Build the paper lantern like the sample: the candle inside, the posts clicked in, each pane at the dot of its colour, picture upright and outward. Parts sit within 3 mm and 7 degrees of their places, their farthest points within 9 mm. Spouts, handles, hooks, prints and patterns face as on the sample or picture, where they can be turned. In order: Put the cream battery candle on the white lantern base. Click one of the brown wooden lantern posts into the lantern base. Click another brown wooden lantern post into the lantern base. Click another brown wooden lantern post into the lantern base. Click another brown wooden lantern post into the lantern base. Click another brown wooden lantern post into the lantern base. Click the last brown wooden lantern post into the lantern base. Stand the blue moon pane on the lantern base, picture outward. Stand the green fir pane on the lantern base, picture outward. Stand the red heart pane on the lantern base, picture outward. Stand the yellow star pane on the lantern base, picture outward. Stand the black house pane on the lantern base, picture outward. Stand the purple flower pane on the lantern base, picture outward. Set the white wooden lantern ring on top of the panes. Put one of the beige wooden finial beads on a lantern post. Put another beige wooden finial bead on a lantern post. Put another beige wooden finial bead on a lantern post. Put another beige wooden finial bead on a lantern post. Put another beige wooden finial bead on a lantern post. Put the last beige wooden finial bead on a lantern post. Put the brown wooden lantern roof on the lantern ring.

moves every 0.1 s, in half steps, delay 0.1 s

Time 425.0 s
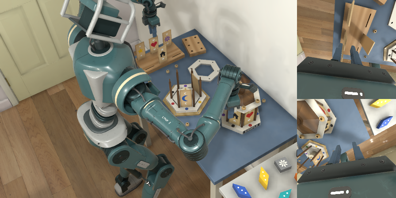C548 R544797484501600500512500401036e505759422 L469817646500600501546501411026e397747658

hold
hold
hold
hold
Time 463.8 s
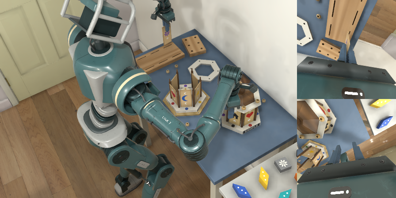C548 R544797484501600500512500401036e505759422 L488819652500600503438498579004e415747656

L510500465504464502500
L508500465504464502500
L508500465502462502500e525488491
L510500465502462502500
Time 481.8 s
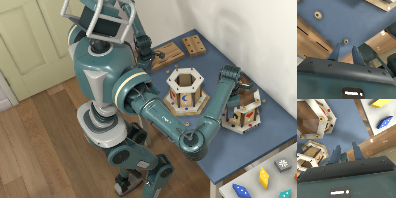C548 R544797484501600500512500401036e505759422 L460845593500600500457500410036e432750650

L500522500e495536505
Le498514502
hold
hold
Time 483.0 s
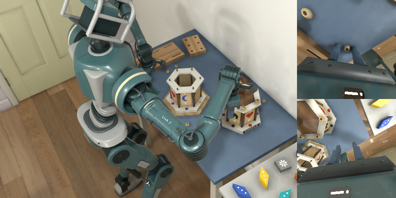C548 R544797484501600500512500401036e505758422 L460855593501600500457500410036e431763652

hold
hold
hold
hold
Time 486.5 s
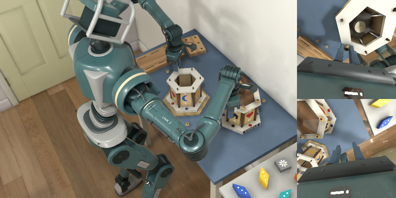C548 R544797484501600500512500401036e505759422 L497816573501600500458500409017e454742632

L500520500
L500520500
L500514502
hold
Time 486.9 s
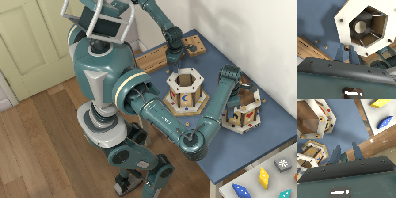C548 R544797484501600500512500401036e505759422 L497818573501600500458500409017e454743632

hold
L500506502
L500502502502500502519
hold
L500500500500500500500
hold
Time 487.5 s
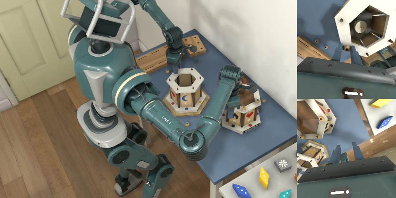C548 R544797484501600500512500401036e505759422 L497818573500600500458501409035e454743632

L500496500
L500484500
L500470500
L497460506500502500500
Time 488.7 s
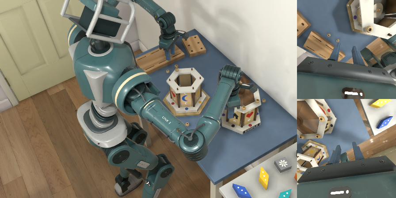C548 R544797484501600500512500401036e505759422 L489815597501600500446500416036e434744648

L479570558502510500500
L485584540500506500500
L491590525500504500500e499540506
L494586513e512536498
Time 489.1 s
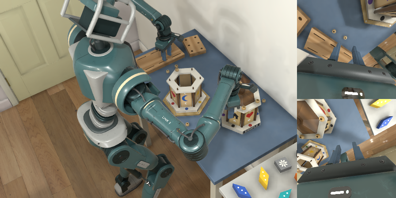C548 R544797484501600500512500401036e505758422 L485831608500600500441501419036e429752652

L500576504
L500556500
L500536500
L500518500
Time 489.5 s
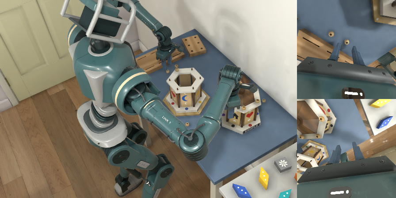C548 R544797484501600500512500401036e505758422 L485846610500600501440501420036e432759651

hold
hold
hold
L500514498
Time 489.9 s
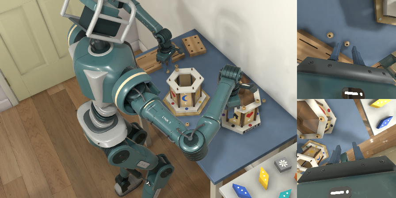C548 R544797484501600500512500401036e505758422 L485847610500600501440501420036e432759651

L500528498
L500532498
L500528498
L500518500
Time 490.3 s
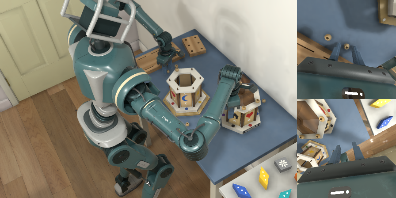C548 R544797484501600500512500401036e505758422 L485853609500600501440501420036e433762651

hold
hold
L500500500500500500472
hold
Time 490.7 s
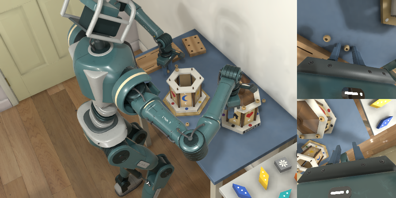C548 R544797484501600500512500401036e505758422 L485854609500600501440501420031e433763650

hold
hold
hold
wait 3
L500484500
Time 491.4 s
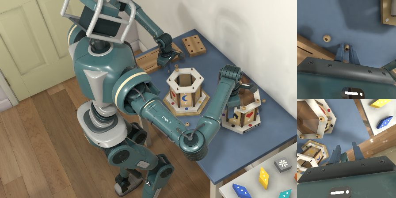C548 R544797484501600500512500401036e505758422 L485854609500600501440501420016e433763650

L500466500
L502442498
L505424493
L512412485e502450496
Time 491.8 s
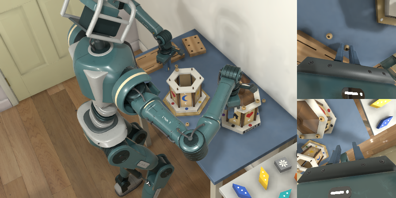C548 R544797484501600500512500401036e505758422 L485845609501600501440501420016e432757651

L521410476e513452490
L533416462e527456481
L542426451498500500500
L552436440
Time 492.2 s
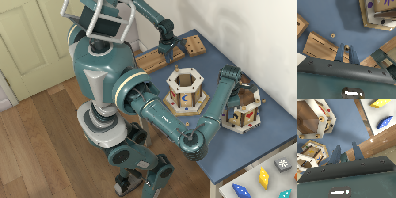C548 R544797484501600500512500401036e505759422 L491826602501600501440501420016e437748647

L557448435
L559456431
L559460429
L557464433
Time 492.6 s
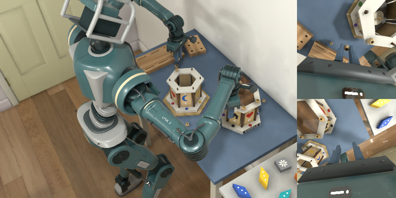C548 R544797484501600500512500401036e505759422 L501815589501600500440500420016e447745639

L554468436
L545482449
L533500464
L519516480
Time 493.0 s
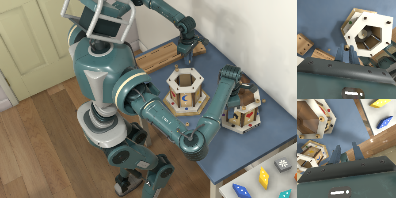C548 R544797484501600500512500401036e505759422 L513809575500600500440500420016e460743625

L507524491
L502518496
hold
hold
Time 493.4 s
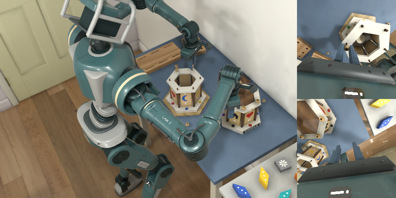C548 R544797484501600500512500401036e505759422 L515813572501600500440500420016e461745624

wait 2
L500504502500498500500
L500508502e500494498
L500512502e502496496
L500514500e502508500
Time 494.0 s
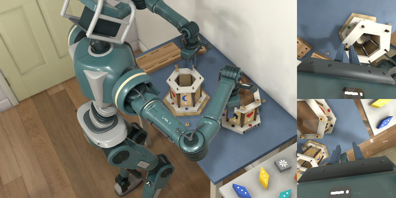C548 R544797484501600500512500401036e505759422 L515814573501600500441500419016e461745624

L500518500e502510500
L500518500e502510500
L500518500
L500518500
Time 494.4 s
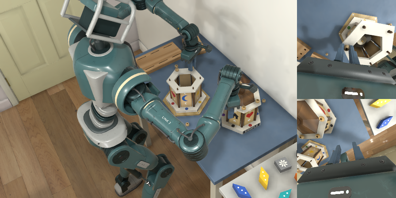C548 R544797484501600500512500401036e505759422 L515817573501600500441500419016e462747624

L500514502
L500512502
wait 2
L500506502
L500502502500500500520
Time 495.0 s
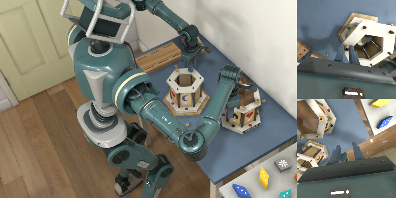C548 R544797484501600500512500401036e505759422 L515818573501600500441500419016e462747624

L500500502
hold
hold
L500496498
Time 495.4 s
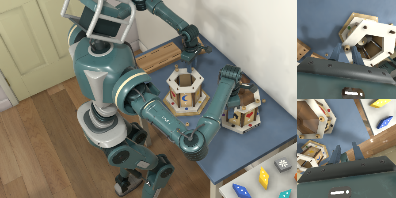C548 R544797484501600500512500401036e505759422 L515818573501600500441500419036e461747624

L500482500
L500468502
L497460508500502500500
L492464517500506500500
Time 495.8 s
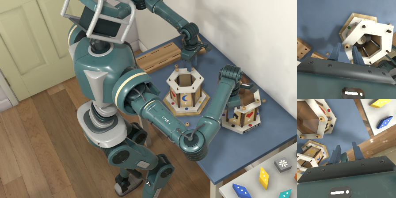C548 R544797484501600500512500401036e505759422 L515813573501600500441501419036e460744625

L485484536500510500500
L477508556502514502500
L471526573502518502500
L465534584500520500500
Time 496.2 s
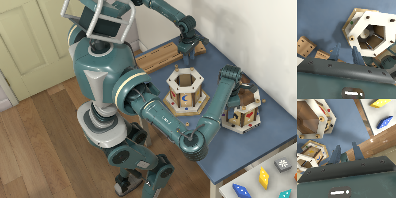C548 R544797484501600500512500401036e505759422 L511811583501600500434501425036e454744633

L463538590500522500500
L463538590500524500500
L463542586500522500500e444518545
L465550582502520502500e451518536
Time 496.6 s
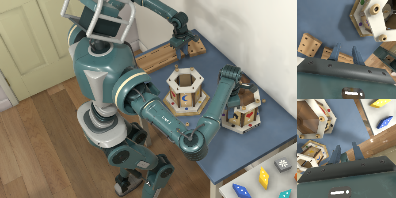C548 R544797484501600500512500401036e505759422 L503820602501600500422501437036e441749645

L471566569502518502500
L477582556500514500500
L485584536500508500500
L491578521500504500500
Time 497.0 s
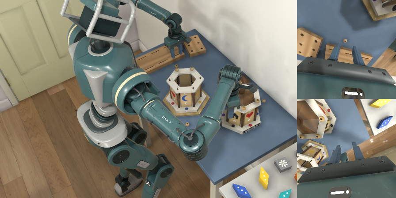C548 R544797484501600500512500401036e505758422 L497835617500600501415501447036e434757650

L497560510
L500540502500502498500
L500520500
hold
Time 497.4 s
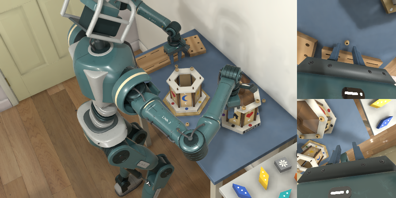C548 R544797484501600500512500401036e505758422 L497847619501600500414501449036e435762650

hold
L500514498
L500528498500498502500
L500534498
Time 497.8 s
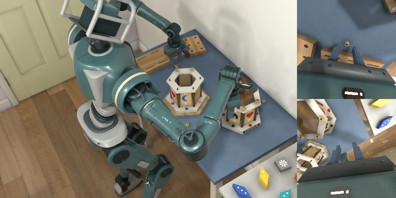C548 R544797484501600500512500401036e505758422 L497848619501600501414501449036e435763650

L500530500
L500518500
hold
hold
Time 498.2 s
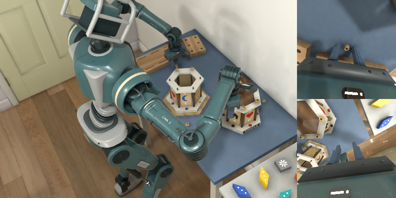C548 R544797484501600500512500401036e505758422 L497854618500600501414500448036e436766649

L500500500500500500471
hold
hold
hold
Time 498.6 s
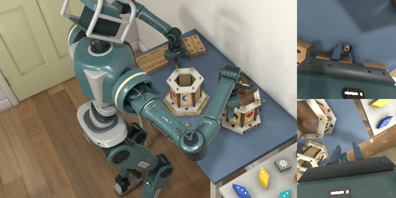C548 R544797484501600500512500401036e505758422 L497854618500600501414500448025e436766649

hold
hold
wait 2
L500482500
L500462500e498472504
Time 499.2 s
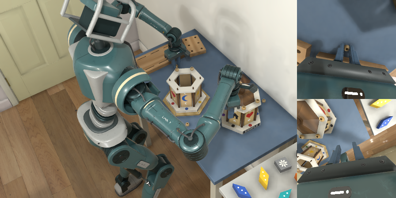C548 R544797484501600500512500401036e505758422 L497854618500600501414500448017e436766649

L500436500
L500416498500500500500
L499404494
L498400486
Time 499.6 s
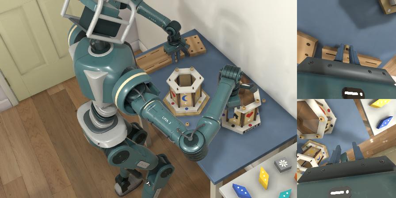C548 R544797484501600500512500401036e505759422 L497839618501600501414501448017e434756650

L496404467
L493414447
L489430424
L489450410500500500500e531464476
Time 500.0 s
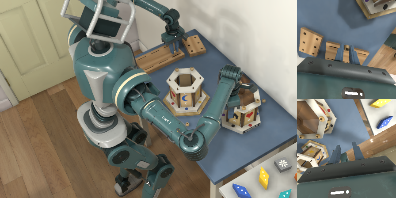C548 R544797484501600500512500401036e505759422 L495818609501600501414501448017e434747649

L488466400e540466469
L487478398
L485484395
L485484395
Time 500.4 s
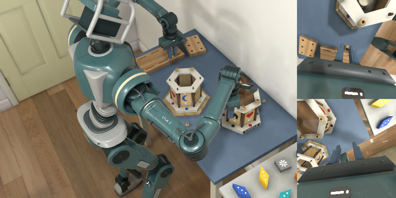C548 R544797484501600500512500401036e505759422 L493812590501600501414501448017e442742643

L485484397
L486486403
L490496418
L492508438
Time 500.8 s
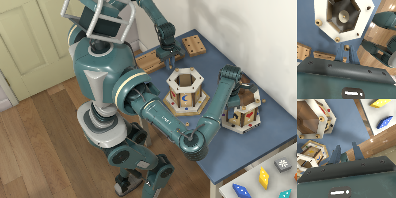C548 R544797484501600500512500401036e505759422 L489808565501600501414501448017e455738629

L497520463
L498528484
L499520496
L500506500500502498500
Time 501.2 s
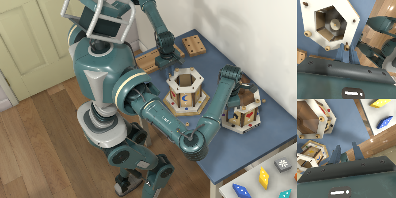C548 R544797484501600500512500401036e505759422 L488813558500600500414500448017e459741625

hold
hold
L500504502
L500508502498498500500
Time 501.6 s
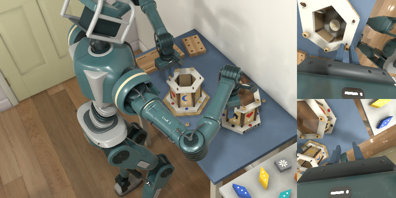C548 R544797484501600500512500401036e505759422 L488813558501600500414501449017e459740625

L500512502
L500514502
L500516500
L500518498
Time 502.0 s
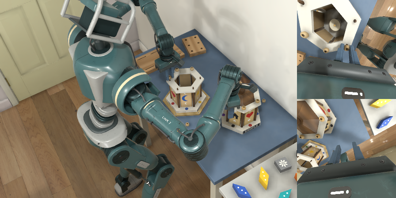C548 R544797484501600500512500401036e505759422 L488816558502600499414501448017e459742626

L500520500
L500518502
L500512502
hold
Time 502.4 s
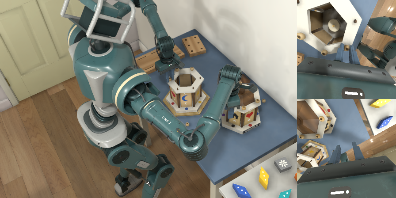C548 R544797484501600500512500401036e505759422 L488818558502600499414501448017e459743625

hold
R491512507500504502500 L500506502
R480524516500506502500 L500500502502500502519
R468540528500510500500
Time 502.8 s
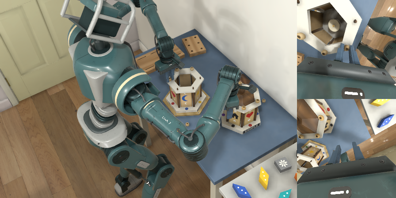C548 R542800486500600500510500400036e505759422 L488818558501600500414501448018e459743625

R457552535500512500500 L502496500
R446562542500514500500 L500482500
R442568545500516500500 L500466502
R440572547502516500500 L495454511e482470512
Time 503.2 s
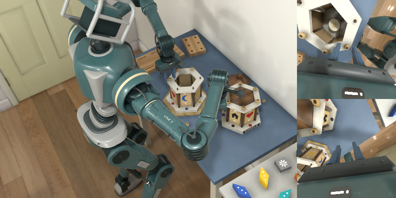C548 R531813495500600500499500400036e507759424 L488814558501600500414501448036e459741625

R442572545502516500500 L489450525e471468525
R442570545500518500500e538498535 L478462550e454478545
R442568547500518500500 L466476574e438490561
R442568547502516500500 L459484590e423496571
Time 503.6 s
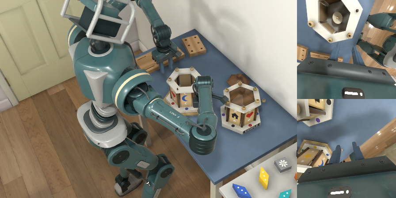C548 R519829506501600500486500401036e515760432 L483806569501600500414501448036e449736635

R440570545502516500500 L456486593e413502570
R446564542500516500500 L456486593e403502564
R453556536500514500500 L456486595
R464542528500510500500 L454486595
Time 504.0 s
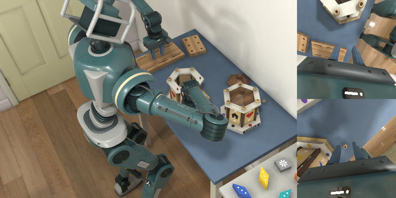C548 R507843515501600500475500403036e526764446 L474802590501600500414501448036e428737649

R478526517502506500500 L454486595
R491512509502504500500 L456486595
L456486593
L459488588502500502500e408518511
